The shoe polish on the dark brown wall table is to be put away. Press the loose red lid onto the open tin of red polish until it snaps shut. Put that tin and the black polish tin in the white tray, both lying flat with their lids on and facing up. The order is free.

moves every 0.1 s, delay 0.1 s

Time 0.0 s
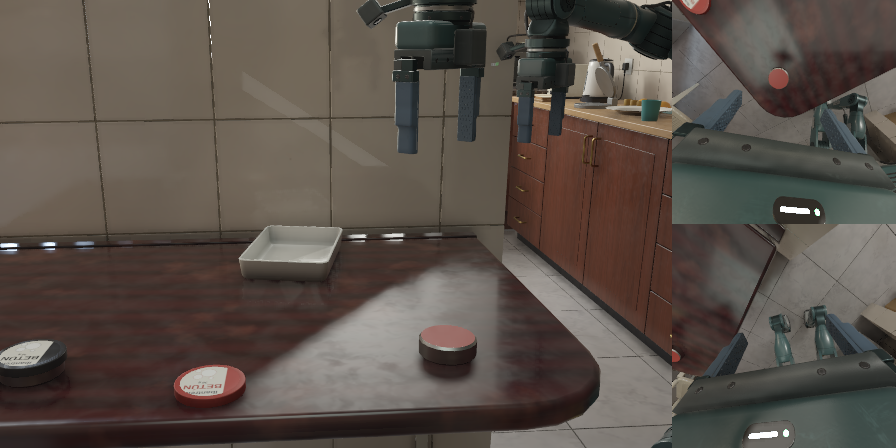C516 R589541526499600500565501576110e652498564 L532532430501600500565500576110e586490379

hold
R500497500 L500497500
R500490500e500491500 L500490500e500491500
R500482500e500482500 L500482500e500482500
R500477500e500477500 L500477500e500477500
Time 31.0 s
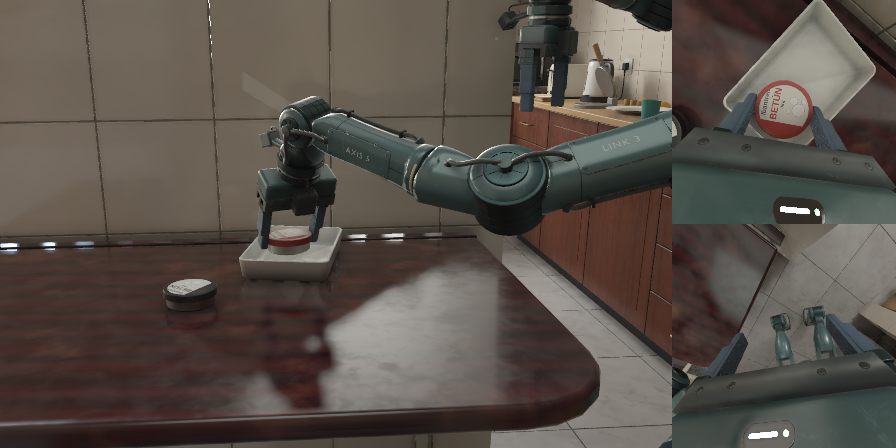C516 R589529526499600500565501576110e652486564 L484581499483591539591500541073e553545433

L500517500
L500513500
L500509500
L500506500500500500510
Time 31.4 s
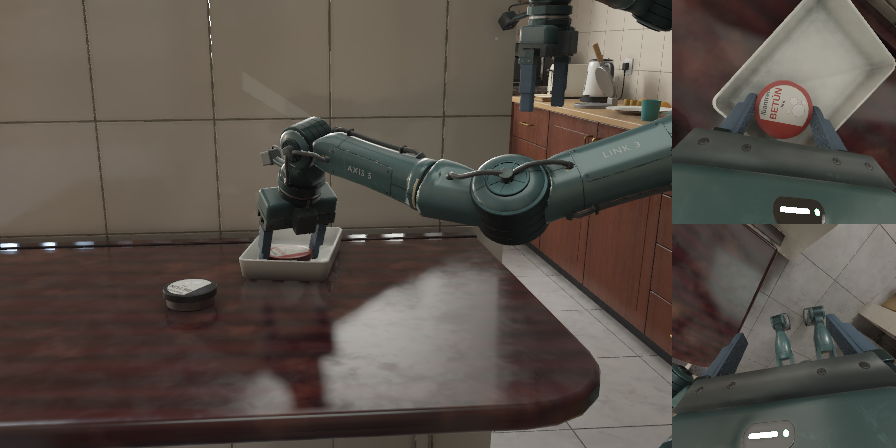C516 R589529526499600500565501576110e652486564 L484588499483590539591500541073e554548433

L500503500500500500508
hold
hold
hold
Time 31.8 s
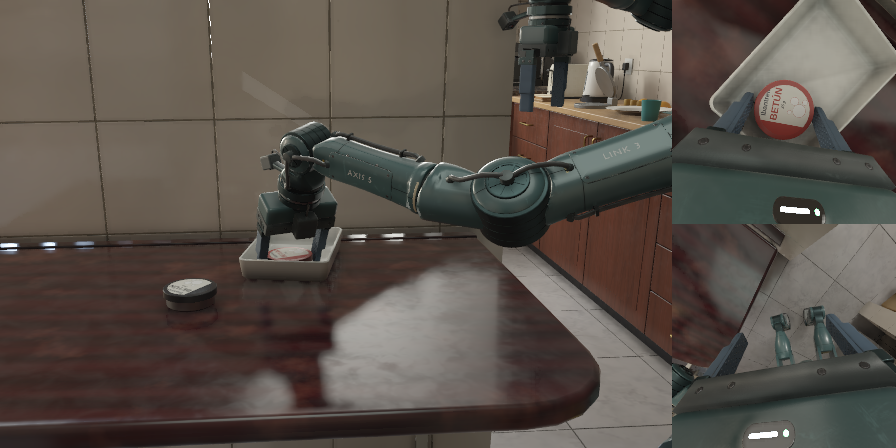C516 R589529526499600500565501576110e652486564 L484589499483590539591500541081e554548433

hold
hold
L500488500
L500476499500499500500
L495468495501495501500
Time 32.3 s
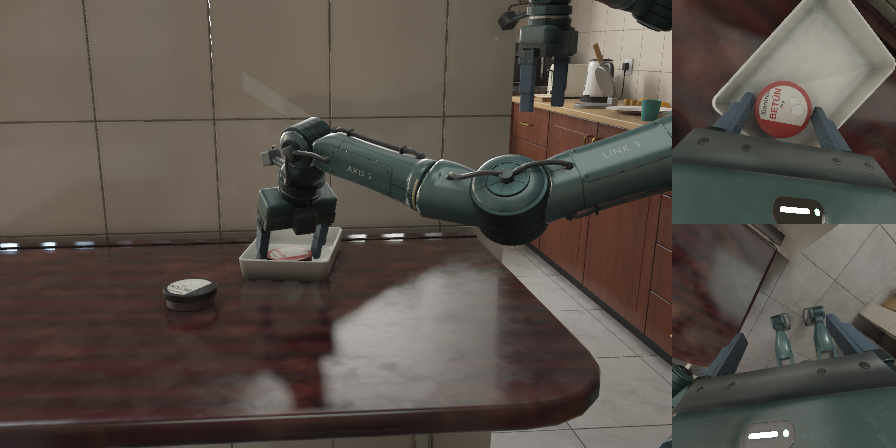C516 R589529526499600500565501576110e652486564 L484584499483590539591500541081e554546433

L489470489502491503523
L482479482504487505500
L477491476505484505500
L474499474506483505500
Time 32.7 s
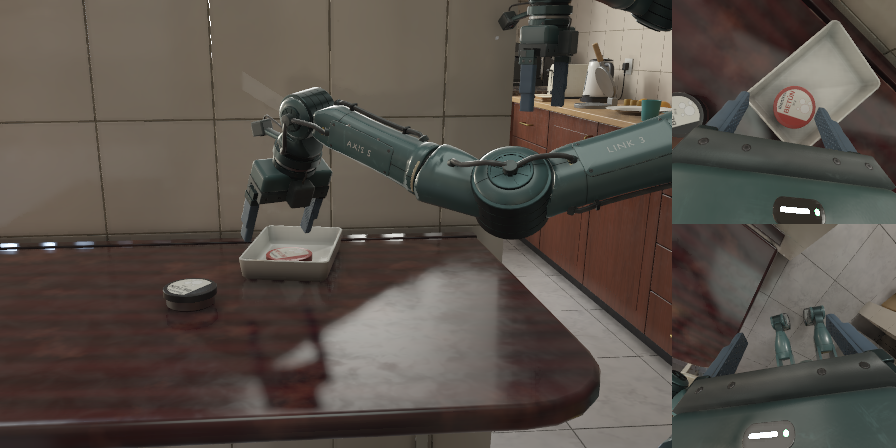C516 R589529526499600500565501576110e652486564 L479575493472588539584502554096e553545430

L473500473506483506500
L474501473505483506500
L474500473505482506500e502501484
L474500473505483506500
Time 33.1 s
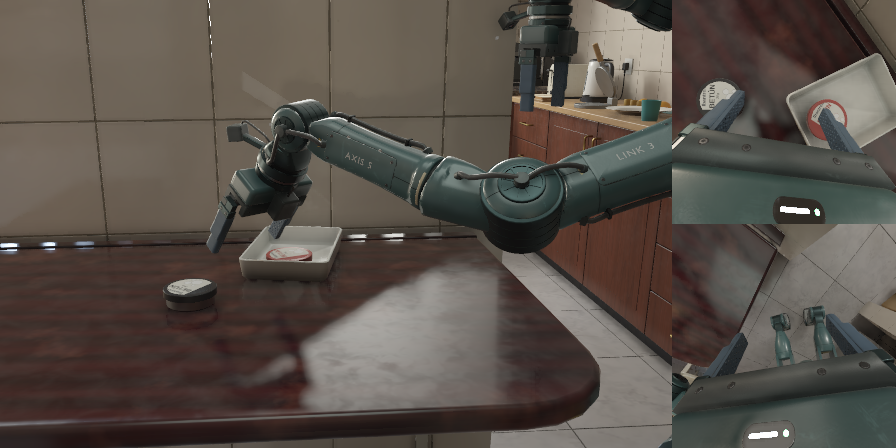C516 R589529526499600500565501576110e652486564 L468575482456582537568503573104e554547423

L475500472505483506500
L475501472506483506500
L476501474506483506500
L479500477504486505500
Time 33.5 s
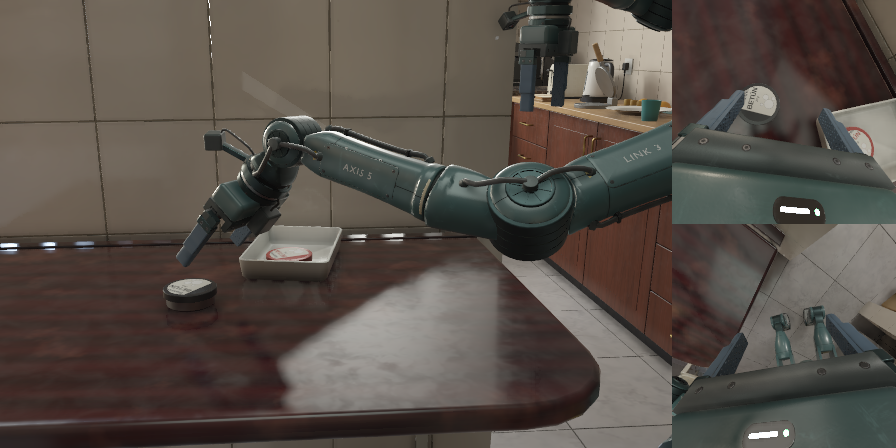C516 R589529526499600500565501576110e652486564 L456576469439573529544501590104e555547418

L484500483503490503500
L491499491502494502500
L497500497
hold
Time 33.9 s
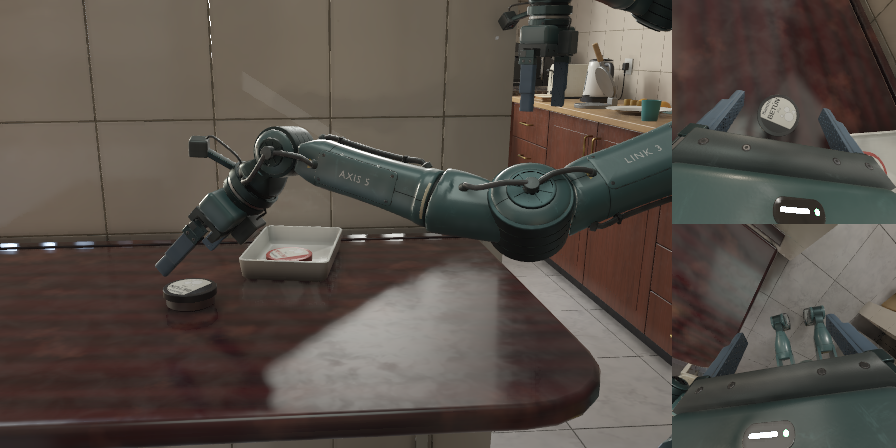C516 R589529526499600500565501576110e652486564 L451575465434571525535500594104e555547418

hold
L500510499499500500484
L501520498
L501525499
